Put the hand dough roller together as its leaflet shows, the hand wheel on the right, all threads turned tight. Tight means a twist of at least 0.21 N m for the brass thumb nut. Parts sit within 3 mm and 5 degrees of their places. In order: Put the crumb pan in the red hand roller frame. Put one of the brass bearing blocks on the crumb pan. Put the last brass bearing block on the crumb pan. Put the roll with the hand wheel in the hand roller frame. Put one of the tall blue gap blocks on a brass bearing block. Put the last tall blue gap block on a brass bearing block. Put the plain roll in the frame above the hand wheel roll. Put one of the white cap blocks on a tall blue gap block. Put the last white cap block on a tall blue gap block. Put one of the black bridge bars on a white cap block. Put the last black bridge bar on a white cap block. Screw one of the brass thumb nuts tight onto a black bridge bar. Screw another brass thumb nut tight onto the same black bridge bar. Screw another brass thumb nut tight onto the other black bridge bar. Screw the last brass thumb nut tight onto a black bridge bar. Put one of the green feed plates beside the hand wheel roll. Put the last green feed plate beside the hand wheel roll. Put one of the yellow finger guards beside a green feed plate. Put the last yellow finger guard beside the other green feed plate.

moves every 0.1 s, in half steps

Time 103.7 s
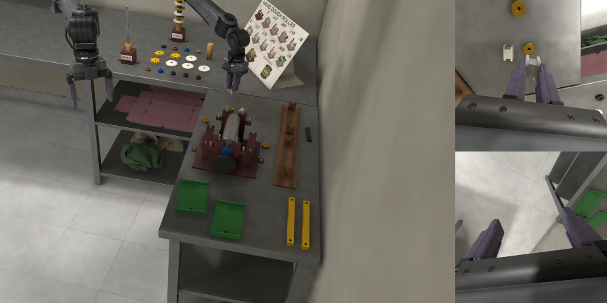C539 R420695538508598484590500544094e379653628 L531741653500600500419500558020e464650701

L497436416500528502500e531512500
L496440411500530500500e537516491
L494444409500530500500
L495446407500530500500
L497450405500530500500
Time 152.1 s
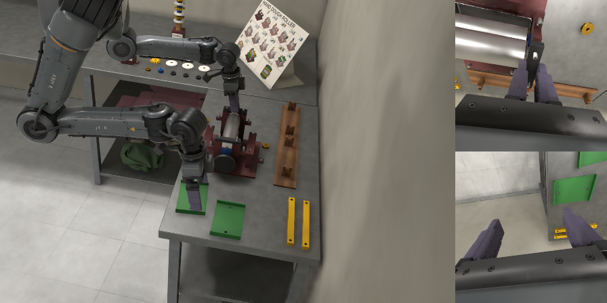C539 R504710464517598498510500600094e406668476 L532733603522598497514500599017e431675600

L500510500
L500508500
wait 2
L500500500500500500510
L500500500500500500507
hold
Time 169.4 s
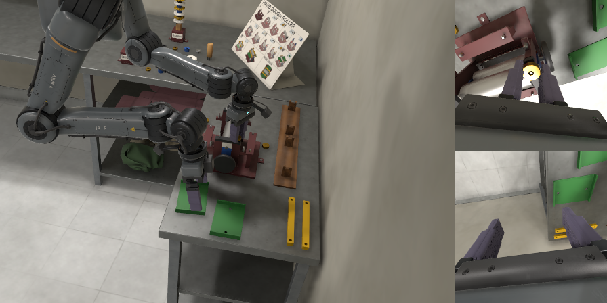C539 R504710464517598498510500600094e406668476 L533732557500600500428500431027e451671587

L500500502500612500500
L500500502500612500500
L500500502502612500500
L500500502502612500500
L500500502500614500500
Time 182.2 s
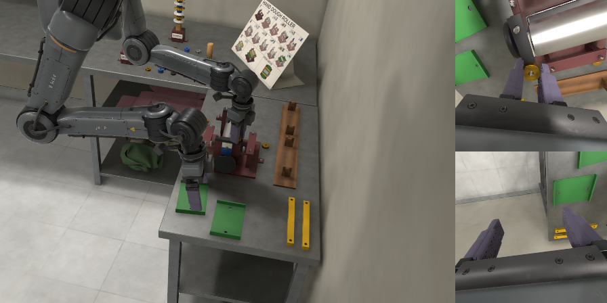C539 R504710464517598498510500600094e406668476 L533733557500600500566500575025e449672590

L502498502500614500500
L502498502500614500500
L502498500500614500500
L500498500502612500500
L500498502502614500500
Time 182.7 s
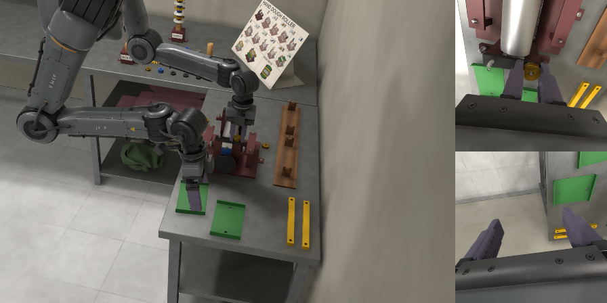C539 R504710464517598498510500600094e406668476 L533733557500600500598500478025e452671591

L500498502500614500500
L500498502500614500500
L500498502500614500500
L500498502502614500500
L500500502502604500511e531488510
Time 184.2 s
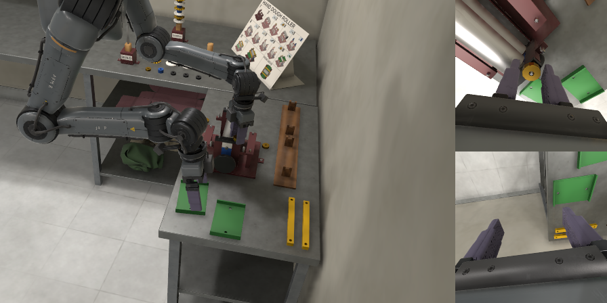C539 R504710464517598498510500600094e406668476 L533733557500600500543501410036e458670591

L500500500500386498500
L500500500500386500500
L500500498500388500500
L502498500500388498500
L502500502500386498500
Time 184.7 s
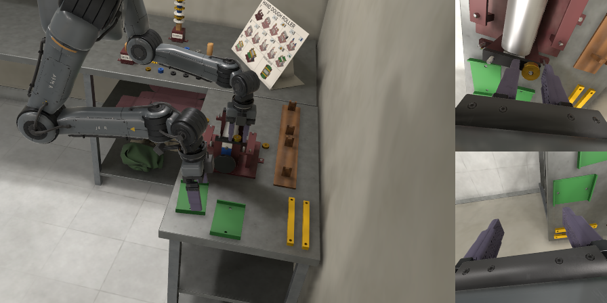C539 R504710464517598498510500600094e406668476 L533733557500600500600500508036e451672591

L500500502500386500500
L500500500500388500500
L500500500502388500500
L500500500502386500500
L502500500500386500500
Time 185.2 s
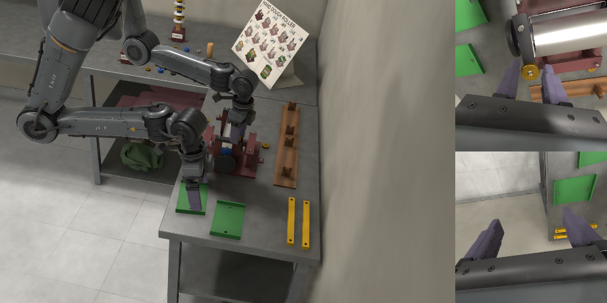C539 R504710464517598498510500600094e406668476 L533733558500600501538500592036e449672590

L500500500500388498500
L500500500500386498500
L500500502500386500500
L500500500500394500484
L500500500500436500500
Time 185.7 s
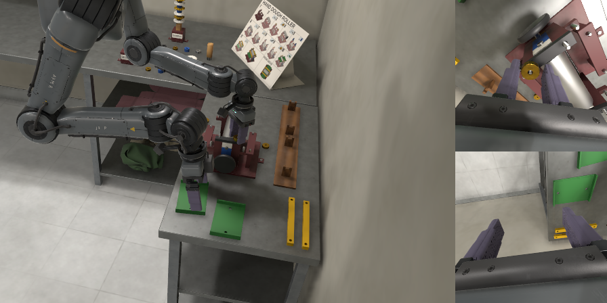C539 R504710464517598498510500600094e406668476 L533733558500600500438500578036e450672588

L500500500500478500500
hold
hold
hold
hold
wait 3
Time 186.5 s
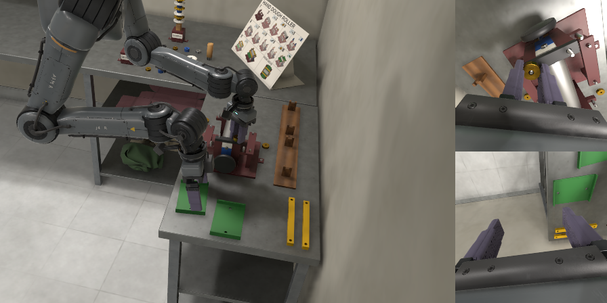C539 R504710464517598498510500600094e406668476 L533733558500600500430500572025e451671587

L500500502500548500500
L500500502500594500500
L500500502500610500500
L500500502500612500500
L500500502502612500500
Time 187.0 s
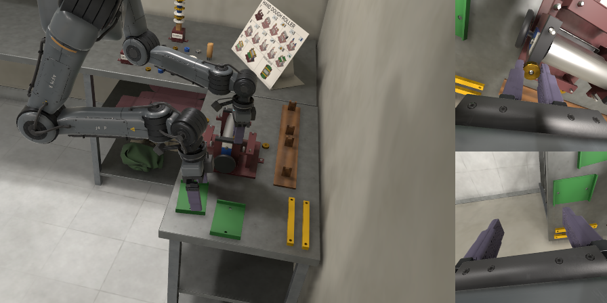C539 R504710464517598498510500600094e406668476 L533733557500600500490500599025e449672589

L500500502502612500500
L500500502500612500500
L500500502500612500500
L499500504500612500500
L499500504502612500500
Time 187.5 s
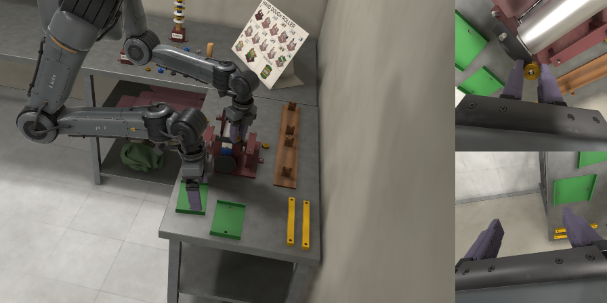C539 R504710464517598498510500600094e406668476 L533733557500600500587500549025e450672590

L499500504502612500500
L499500504500612500500
L501500504500612500500
L501500504500610500500
L501500504500598500500e515494505
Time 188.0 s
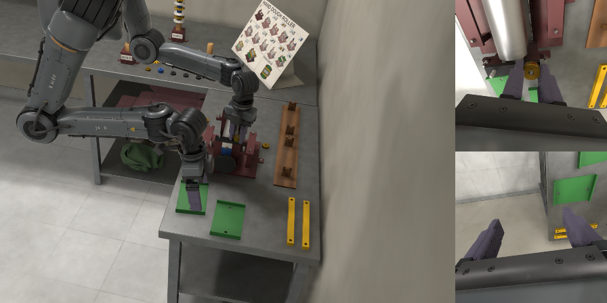C539 R504710464517598498510500600094e406668476 L533733557500600500586500448025e454671591

L502500502500584500500
L502500502500580498500
L502500502500580498500
L502500502500580500500
L500500502500574500500
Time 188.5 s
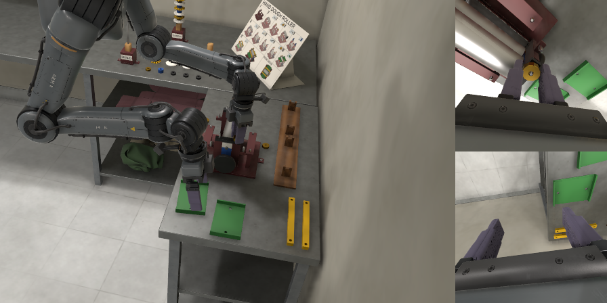C539 R504710464517598498510500600094e406668476 L533733557500600500527500404028e460669593

L498500502500546500500
hold
hold
L500500502500500500510
L500500502500500500507
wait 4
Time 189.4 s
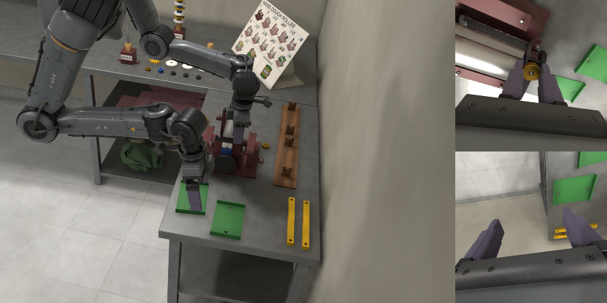C539 R504710464517598498510500600094e406668476 L533733557501600500506500400027e462668594

hold
hold
L500498500500494500500
L500494498500470500500
L500490498500442500500
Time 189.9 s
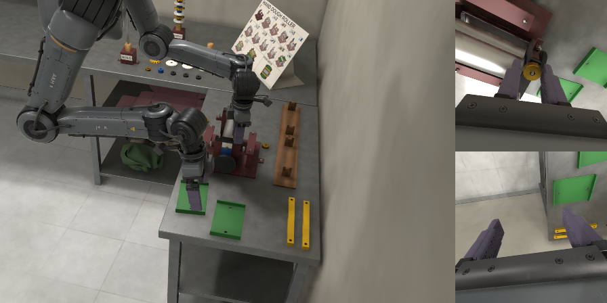C539 R504710464517598498510500600094e406668476 L533732558500600500516500401034e460668593

L500488498502416500500
L500484500502398500500
L500482500500392500500
L498482502500398500500
L499470504500436500500
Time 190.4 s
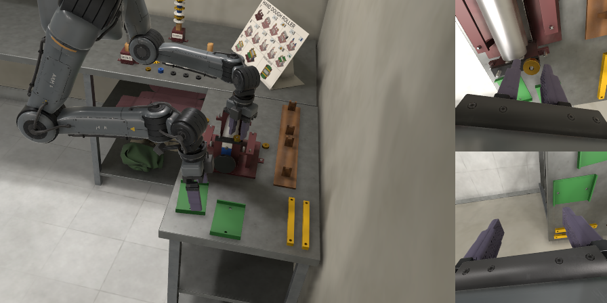C539 R504710464517598498510500600094e406668476 L533728558500600500588501452034e453671588

L500456508500472500512
L500446531502476500500
L499442557502464500500
L496456581500450500500
L495474593500438500500
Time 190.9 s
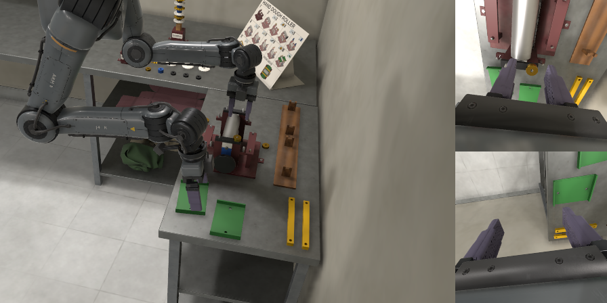C539 R504710464517598498510500600094e406668476 L533715567500600500598501481046e448671584

L494492599502434500500
L496506599502434500500
L496518601502434500500
L494526599502434500500
L494534597500434498500
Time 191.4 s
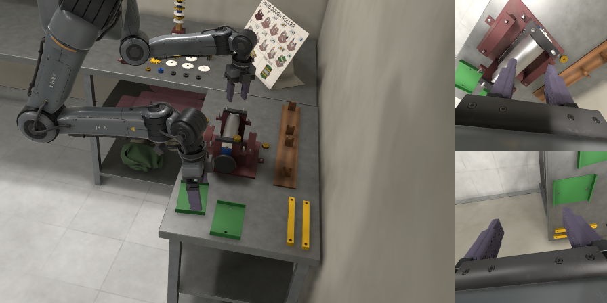C539 R504710464517598498510500600094e406668477 L531717597499600500587501549046e443673592

L496542597500436498500
L495552593502438500500
L496558589502440500500
L495566583500446498500
L497572575500450498500
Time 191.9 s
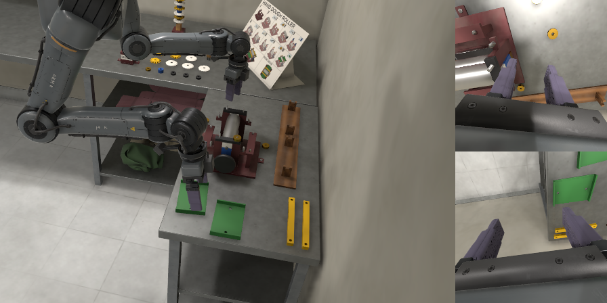C539 R504710464517598498510500600094e406668477 L530732622499600500545500589046e442674601

L497580565502456500500
L497588555502464500500
L496590538500474498500
L497584524500484498500
L500566510500492500500
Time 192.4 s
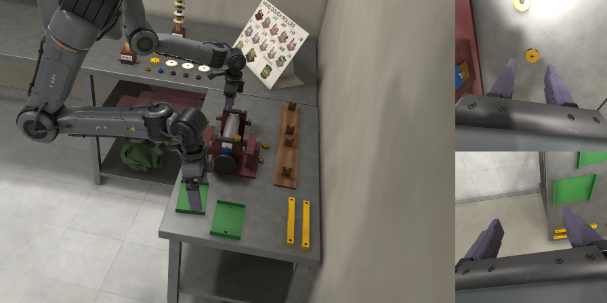C539 R504710464517598498510500600094e406668476 L529756635499600500516500599046e448672608

L502544502
L500522500
hold
L500500500
hold
hold
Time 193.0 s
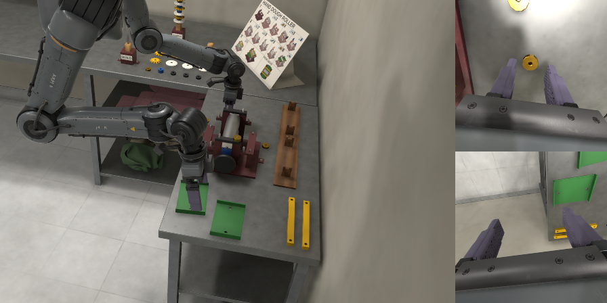C539 R504710464517598498510500600094e406668476 L529762636499600500515500599046e450671609

hold
L500516498500500498500
L501530496
L498534498
L500530500
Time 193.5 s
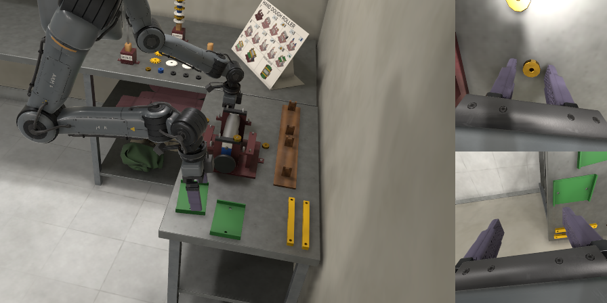C539 R504710464517598498510500600094e406668476 L529768636500600500515500599046e452671610

L502518500
hold
hold
L498500500500500500475
hold
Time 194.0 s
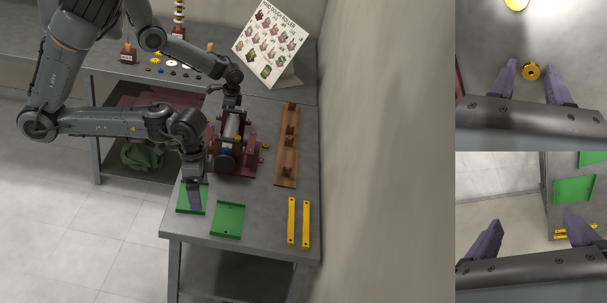C539 R504710464517598498510500600094e406668476 L529769636500600500515500599046e454670611

hold
hold
hold
hold
hold
hold
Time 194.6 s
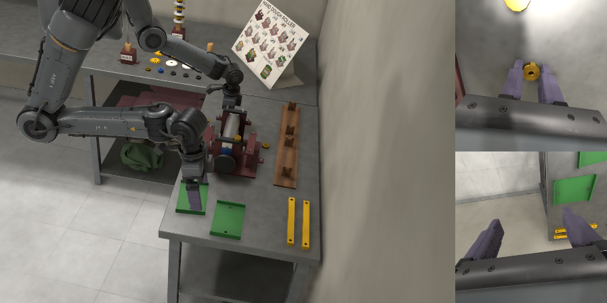C539 R504710464517598498510500600094e406668476 L529769636500600500515500599027e454670611

L500482498500500500493
L500462498500498500504
L499442494500492500500
L500424488500484500500
L497414475500472500500
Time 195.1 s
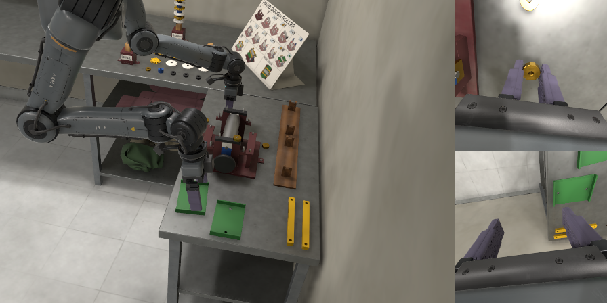C539 R504710464517598498510500600094e406668476 L529754633501600500506500600027e447672607

L495410462500458500500
L494414452500444502500
L493420443500434502500
L493424435500424500500
L490430429500418500500
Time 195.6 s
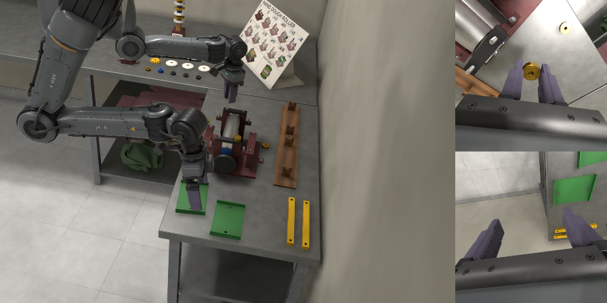C539 R504710464517598498510500600094e406668476 L527732618501600501448500585027e438674601

L489438426500414502500
L491444425500414502500
L491452423500412500500
L491458425500412500500
L491464425498412500500
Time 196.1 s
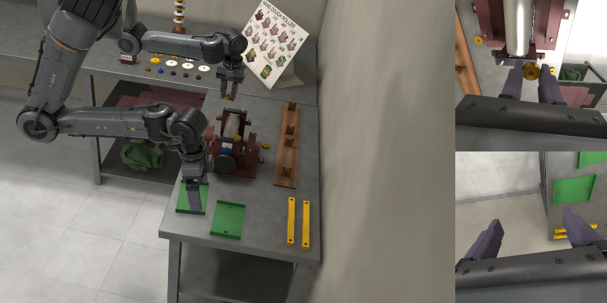C539 R504710464517598498510500600094e406668476 L524719599500600501404500527027e438674609

L491470425498410500500
L491476423500410500500
L491480425500412500500
L491488425500412500500
L489496422498410500500
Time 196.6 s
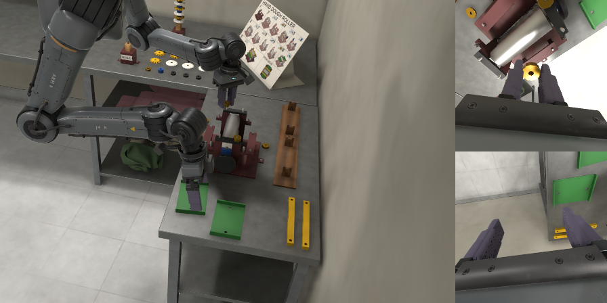C539 R504710464517598498510500600094e406668476 L521713576500600501421501438027e447671614

L489510422498410500500
L491524427500414500500e535496470
L492542439500430500500e514504454
L495556456500448500500e482512437
L493554474500470500500
